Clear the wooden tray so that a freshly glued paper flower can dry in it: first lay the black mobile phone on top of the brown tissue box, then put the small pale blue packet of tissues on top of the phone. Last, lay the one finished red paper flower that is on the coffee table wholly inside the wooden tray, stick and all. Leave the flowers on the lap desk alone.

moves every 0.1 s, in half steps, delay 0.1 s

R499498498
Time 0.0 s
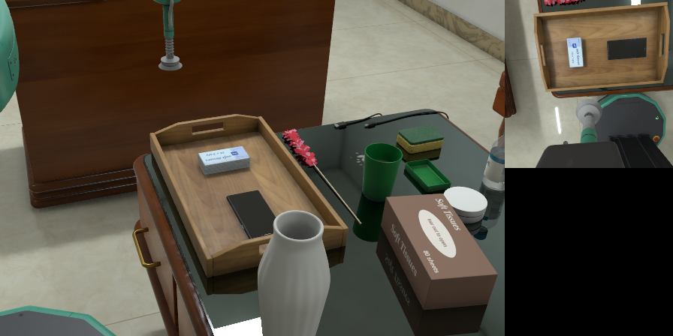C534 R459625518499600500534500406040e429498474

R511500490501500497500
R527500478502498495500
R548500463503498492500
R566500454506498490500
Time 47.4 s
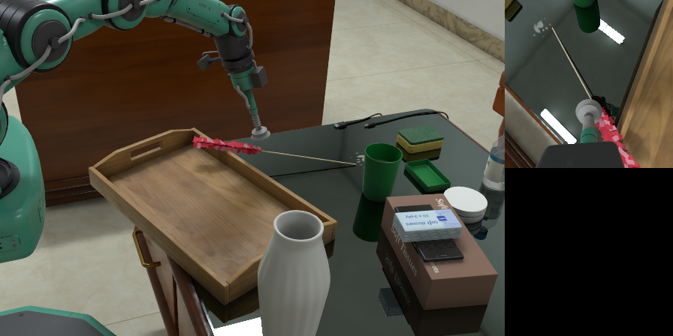C534 R506679546526597501459512409040e443583487

R533542526521496516500
R527554513513498509500
R519554502
R512540492
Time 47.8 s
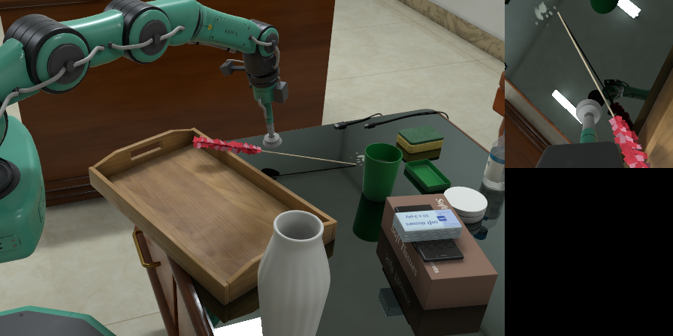C534 R513688552515598515460520411040e451596485

R506526486500500500500
R504512480498500501500
R501504475496500502500
R501498475496500502500
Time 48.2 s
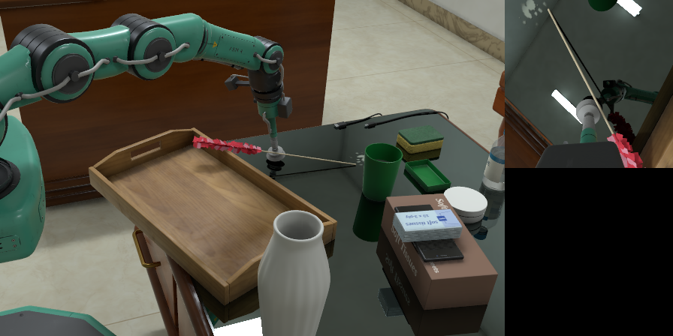C534 R514695549514598515459520411040e452601484

R500496478497500504500
R499498485
hold
hold
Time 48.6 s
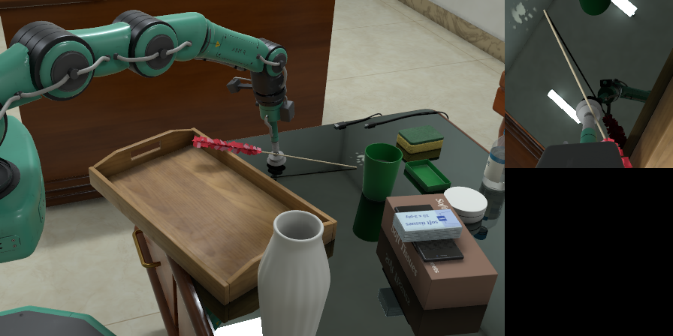C534 R515695545512598514459517410040e453599483

hold
R503490496499500498500
R506482495498502496500
R508476494497502495500
R504476494497504495500
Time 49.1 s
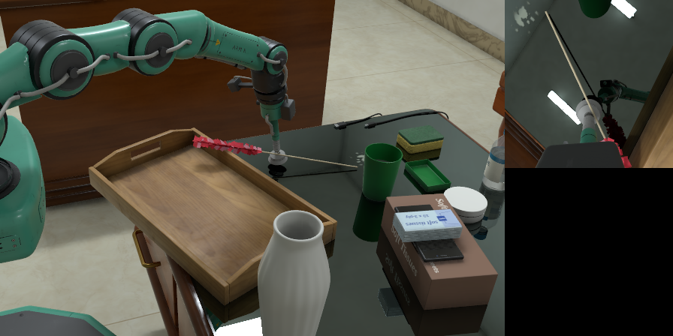C534 R515693545514598513459517411040e453598483

R501474493495504494500
R497474495491504491500
R492474493489506487500
R489472492488506486500
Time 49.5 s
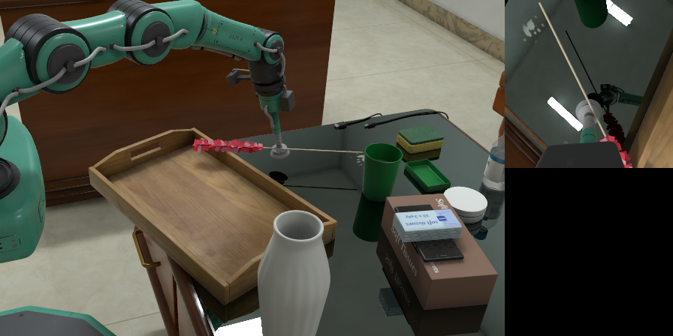C534 R516688544519598508458516411040e451594484

R486470494488506486500
R481474494487506487500
R475474495488506486500
R470474493489506487500
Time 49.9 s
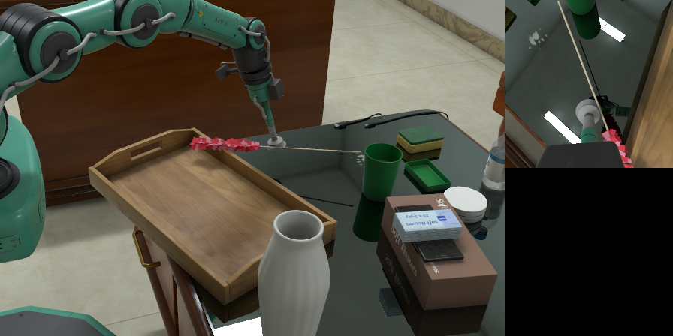C534 R513683543529596499455512412040e446588486

R468474494492506488500
R466478495494506492500
R469480495496504496500
R470484495496504497500
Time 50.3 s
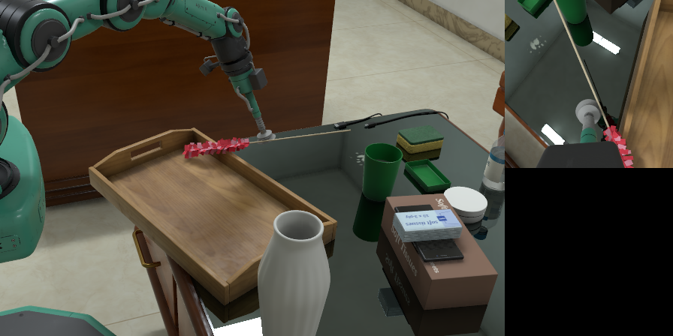C534 R507678542536593492452511413040e440582488

R484488495496502497500
R492494497
hold
hold
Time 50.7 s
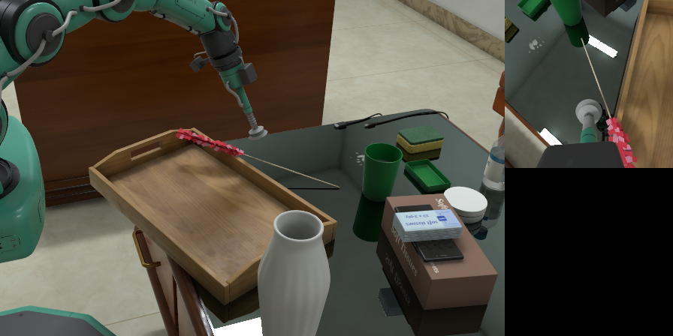C534 R503676541538592489451510413040e438579488

R505518497505500511500
R512538496512500519500
R515552495514498524500
R513550496514498524500
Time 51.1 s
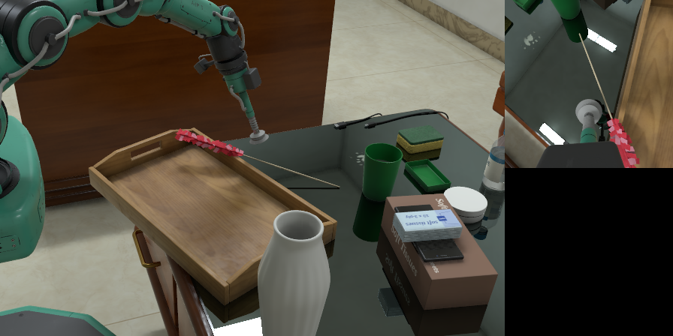C534 R504680541531595492450509414040e441582487

R512548492512498525500
R511538490511498521500
R504522485507500514500
R496506479501500506500
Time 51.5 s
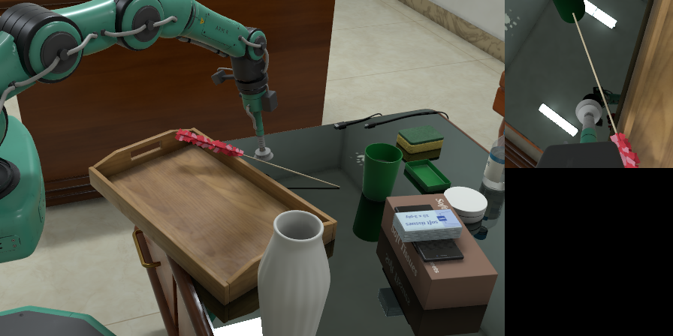C534 R507690540515599501450508414040e448590485

R493498477497500504500
R495496480496500502500
R496490484
R497480490496500497500
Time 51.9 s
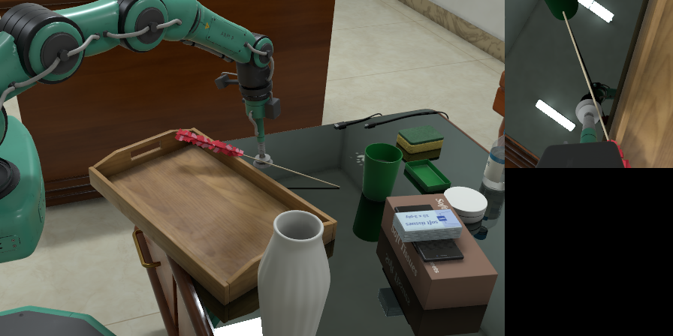C534 R506691536511599500450506414040e449589483

R496472496496502491500
R493468495490504485500
R493464495488506481500
R494464492488506479500
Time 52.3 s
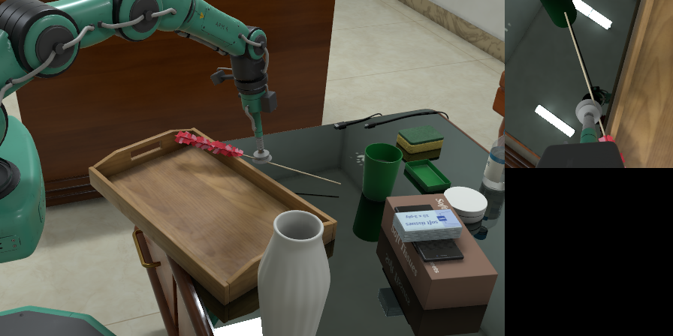C534 R505687535517599497449506414040e447584483

R494464492488506477500
R493464490489508479500
R489474479493514486500
R488482466496520493500
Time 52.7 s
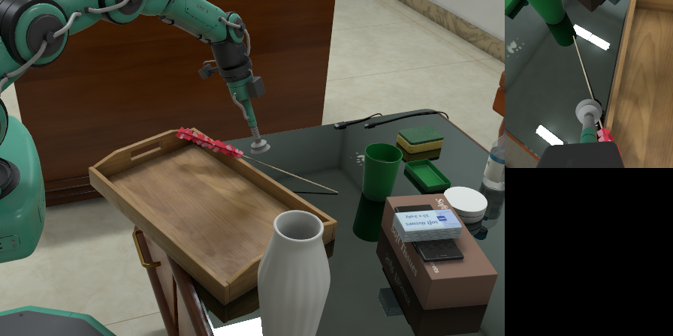C534 R504680533531594487446506416040e441578485

R482492455500526500500
R480496450502532504500
R476498447503534505500
R472498449503534505500
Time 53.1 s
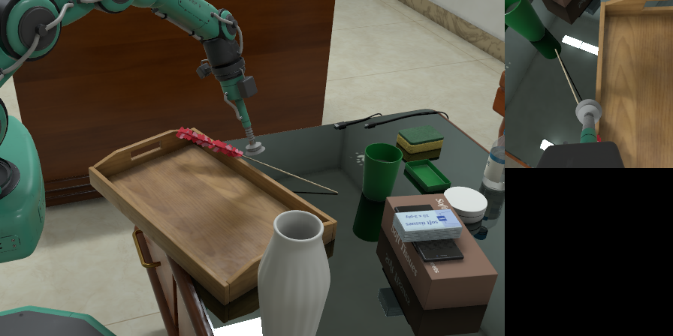C534 R501678525530593481432507427040e439573483

R470500453504534507500
R468504453504534509500
R471512456504532513500
R475520459506530517500
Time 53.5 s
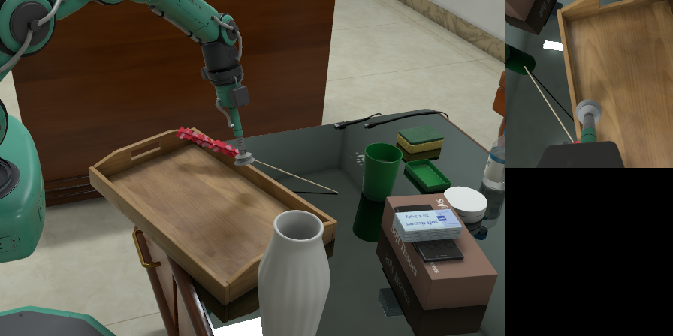C534 R495678516520595477416505446040e439569479

R480534465511524517500
R487542473519516515500
R494544483527506505500
R498538492533502495500
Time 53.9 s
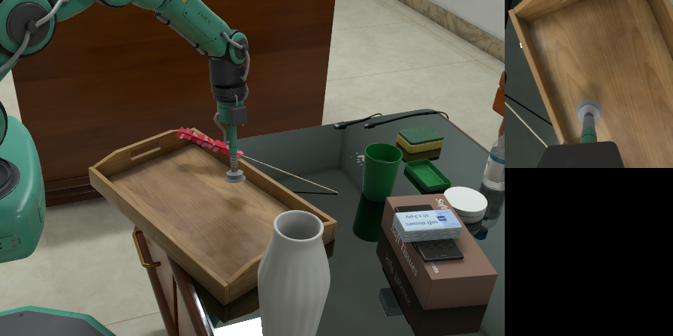C534 R491685509506598483408499462040e443568475

R501526497534498488500
R502518499531498482500
R500512500530498479500
R499508498530498479500
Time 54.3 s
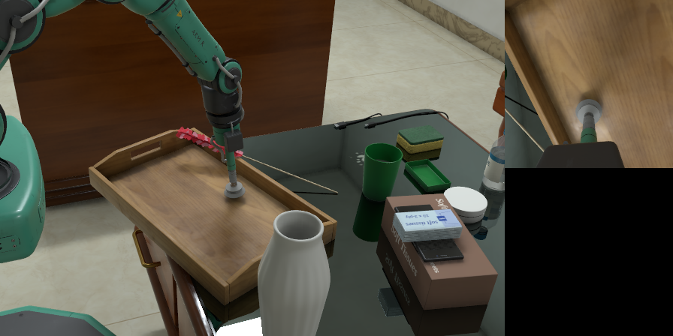C534 R491691508513599505408514463040e442564468

R500502500520500486500
hold
hold
hold
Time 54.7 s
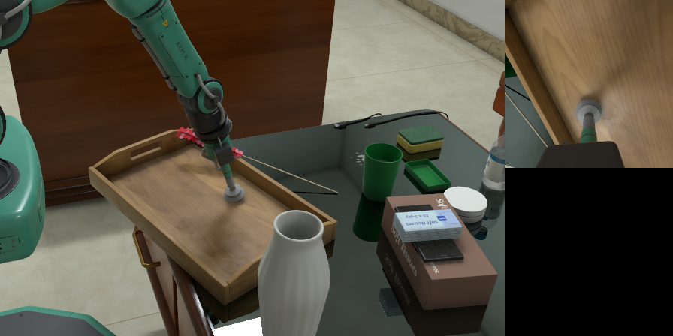C534 R491693508523596518410528466040e440562465

hold
R501498497
R506486499500496500500
R517466503497488499500
R535446507496480500500
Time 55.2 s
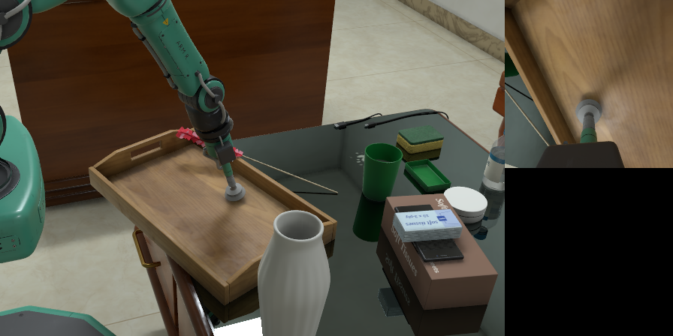C534 R492691508523596518411528464040e440562465

R548438512494474501500
R558450518495468503500
R565472523495464507500
R570490528496464509500
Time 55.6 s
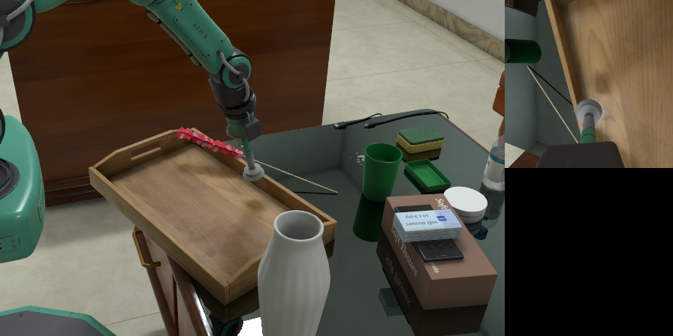C534 R502680511518597519420525446040e442559463

R571498530496464506500
R559510524498470505500
R541530515499478503500
R521546507501488502500
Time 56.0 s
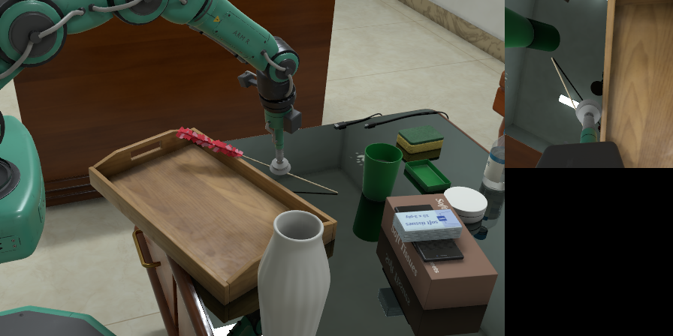C534 R516682517508598520433520428040e453571465

R508554503500494500500
R497550504
R486542512
R477526521
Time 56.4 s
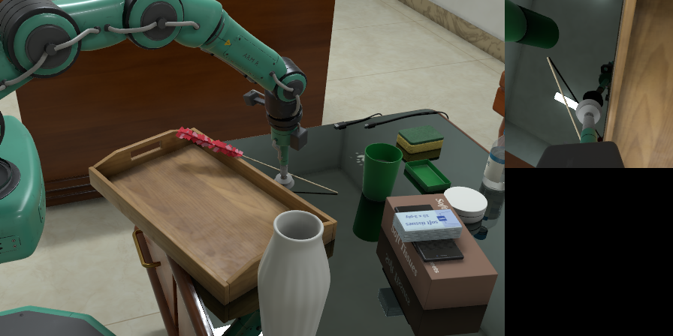C534 R517692518506598519437519425040e457581467

R471512528
R470500533
R467496532
R470496530
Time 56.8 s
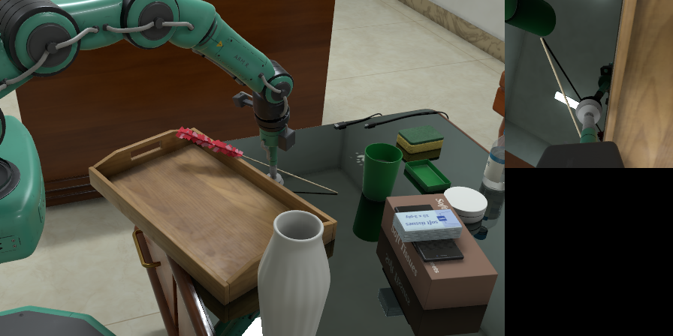C534 R511695524507598519437519425040e455582471

R476498523
R485500514
R492498506
hold
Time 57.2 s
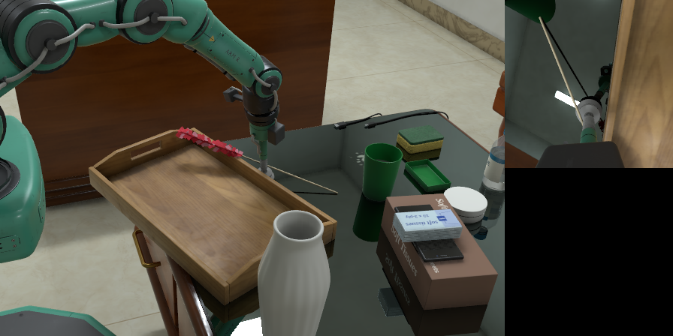C534 R507695529507598519436519425040e453581474

hold
hold
R499492498507500501500
R499484498513500500500
R501480497515500499500
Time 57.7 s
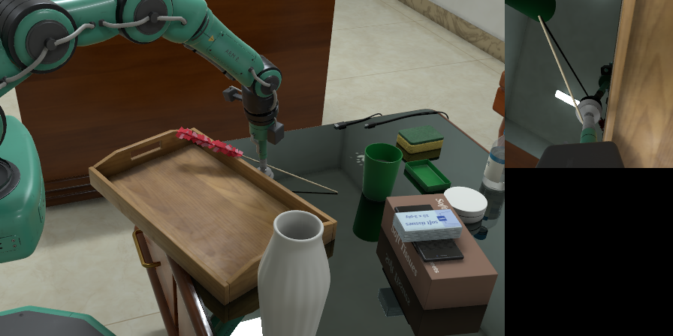C534 R507695529506598521437520425040e453581473

R501478497512500496500
R501480497507502492500
R500478500504502489500
R499476498500502487500
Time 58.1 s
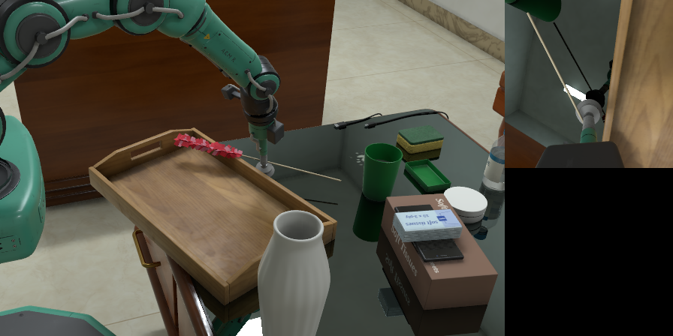C534 R507691529509595529437528428040e451576470

R502474499498502483500
R503472496495504480500
R501472497492504479500
R498468496493504481500
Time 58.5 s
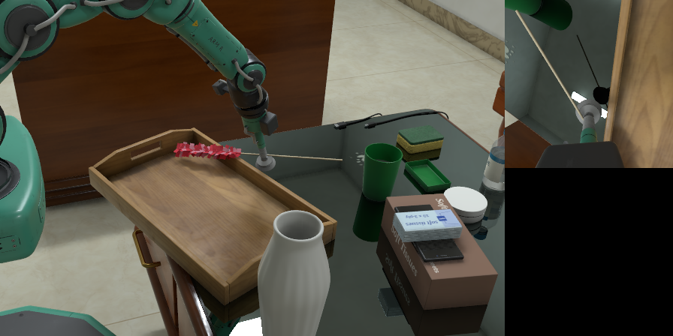C534 R507686529521594527439534428040e447570470

R494468496494504483500
R491470496495506485500
R490474498494506487500
R494484496496504491500
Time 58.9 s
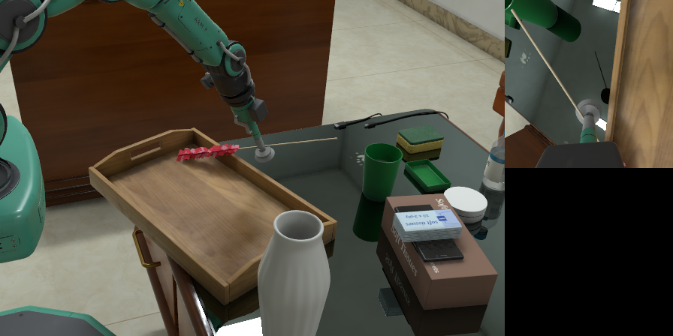C534 R507680528533592522442538429040e441564471

hold
hold
R499498498
R498496496
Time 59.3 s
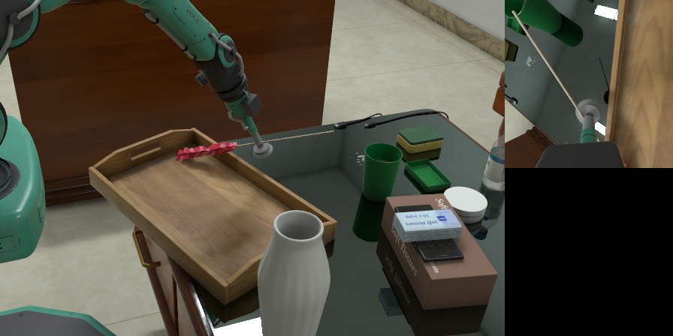C534 R506678528537591519442539429040e439563471

R494498483497506499500
R488500468496512497500
R481498458496516497500
R477498453495518498500
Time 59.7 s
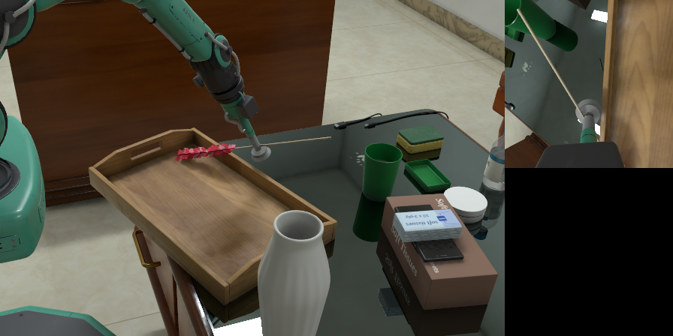C534 R504678524539591516438539431040e438563470

R472500449493520499500
R468502449494520501500
R466506450496520504500
R466512450495520507500
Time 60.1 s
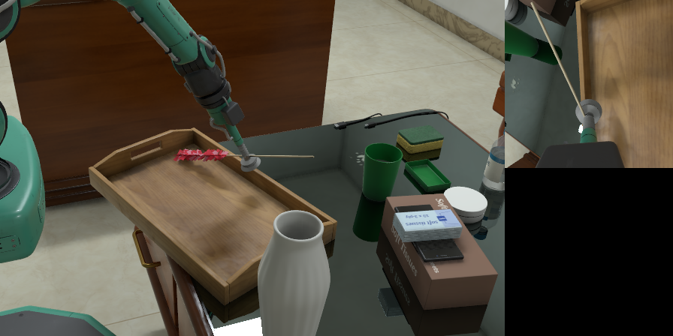C534 R498679514541591507429536439040e433560468

R465520453498520510500
R465526457499518512500
R467530461501516515500
R469532464502514517500
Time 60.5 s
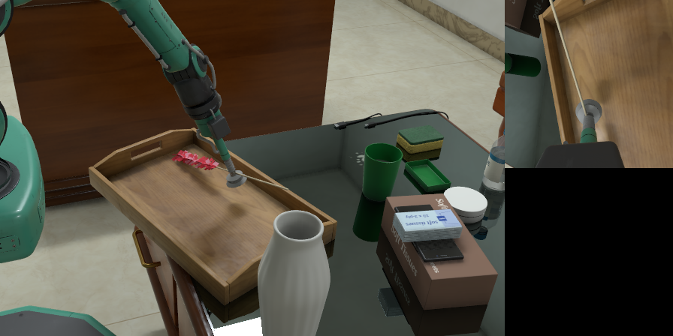C534 R491683505535594500420530449040e432559466

R471532470503512519500
R474530475501510520500
R479528479500508527500
R484526486496506533500
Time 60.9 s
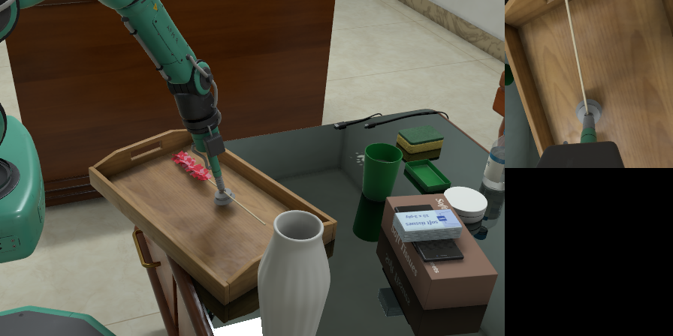C534 R485690499521598499412518456040e435560465

R488518490494504537500
R487510493492502538500
R487500493490500538500
R487496491488500535500
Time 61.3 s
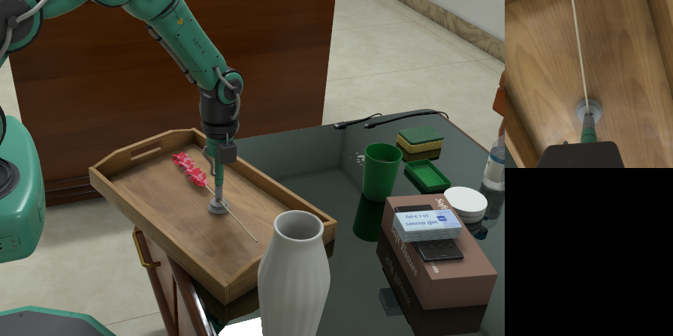C534 R483693497495600494409493458040e444565467

R484496490491500522500
R480496487496500511500
R478496487
R479498486
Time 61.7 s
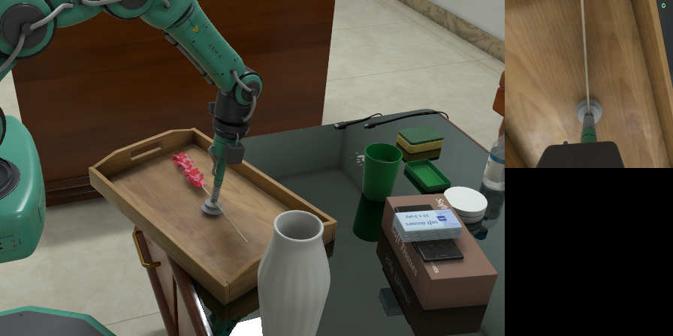C534 R479693495481598489412478459040e448570468

R487500491
hold
hold
hold
hold
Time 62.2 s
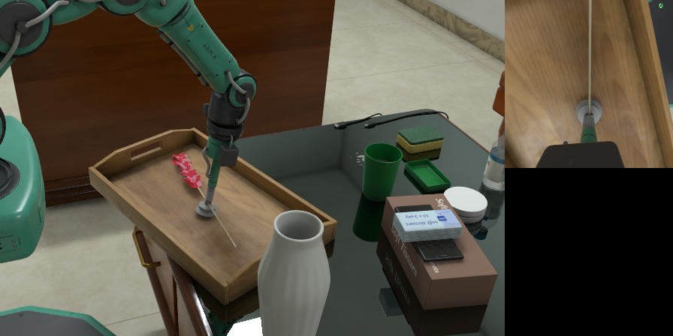C534 R477693494481598489412478459040e447568467

R501496497487500497500
R502494495478496495500
R500494496479486497500
R500496496489474501500
R500498496501448511500
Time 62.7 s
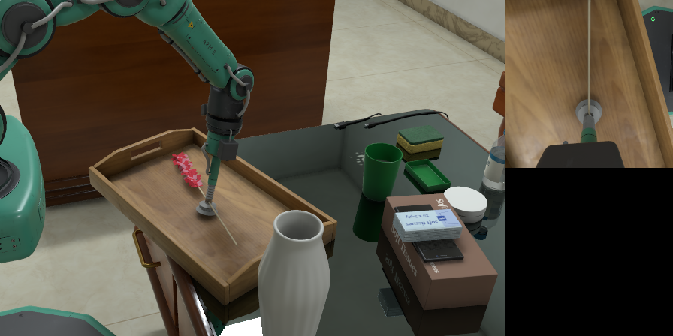C534 R477692493483596478413475458040e446570471

R499498498510422520500
R499498498515402526500
R499498498517394530500
R499498498517392530500
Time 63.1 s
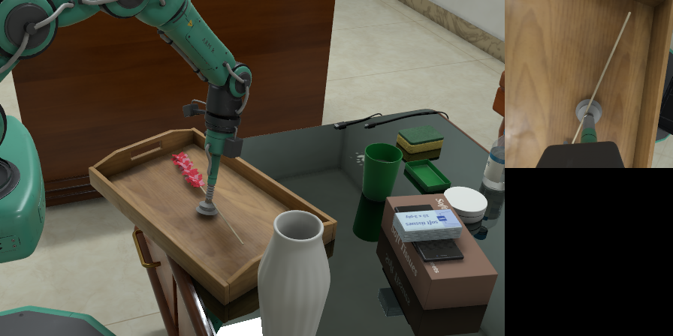C534 R477692493484595474448470420040e446571472

R499498498517392530500
R500498500519390529500
R499498498516398528500
R499498498511436517500
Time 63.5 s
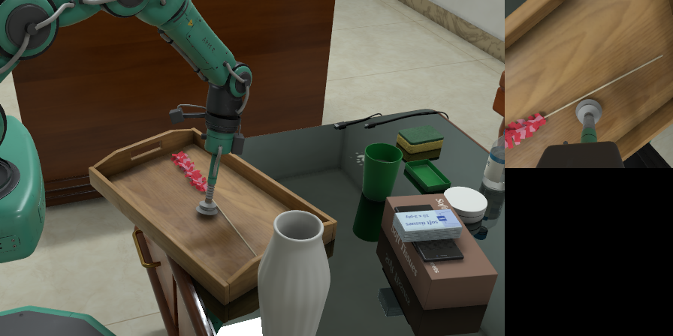C534 R477692493484595474525479406040e446571472

R500498500504474507500
hold
hold
R478496518509500496500
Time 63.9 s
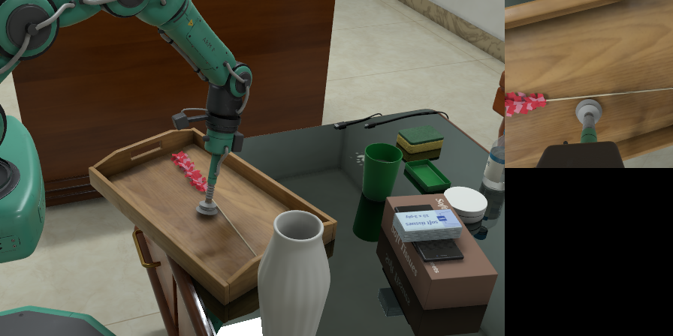C534 R477692493484595474553486416040e446571472

R455492540517500489500
R436488556522500487500
R432490561524502486500
R435490559522502487500
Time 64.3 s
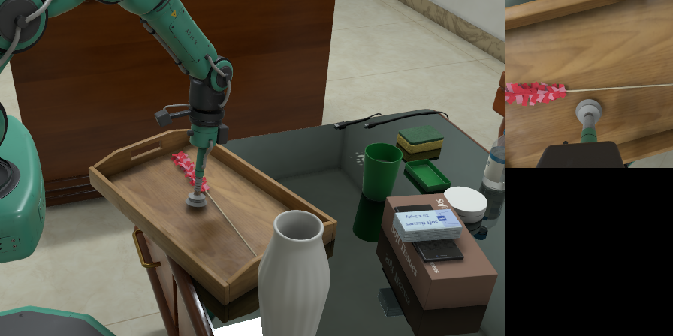C534 R470691500490598483552491415040e440565473

R444492553521500489500
R455504540516500492500
R469518527511500495500
R483524515508500498500
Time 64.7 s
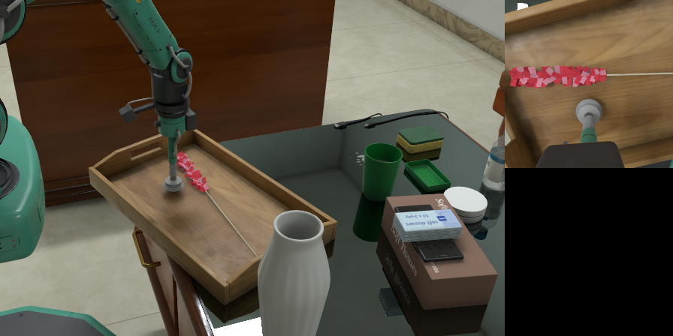C534 R458690511499600497551498414040e430559473

R493522504504500500500
R499512498
R500504500
hold
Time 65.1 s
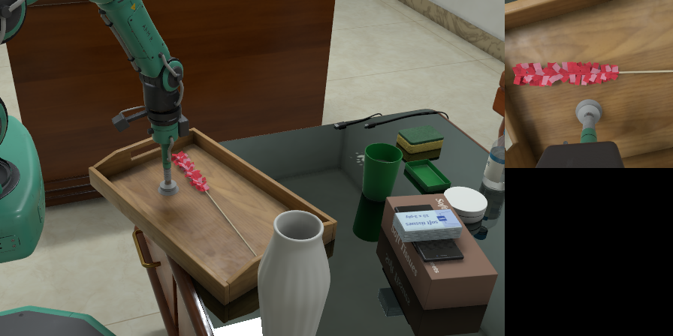C534 R456695513500600500551500414040e430561475

R499498498500500500460
hold
hold
hold
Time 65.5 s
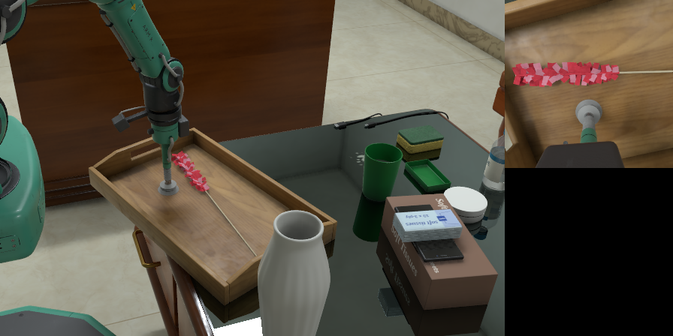C534 R456695513500600500551500414000e430561475

hold
hold
R504500504500502500500
R513498513500506500500
